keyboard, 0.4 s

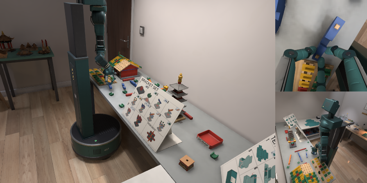R -226 683 1484, 0 100 0, -96 0 -28, 22, tips 0 -22 152, 16 9 151, -16 9 150. Base. Camera 729, 2 45 89, 100 -5 0

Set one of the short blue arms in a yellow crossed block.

> d64 r35 s24 x15 index 1 -1 0 middle -1 -1 1
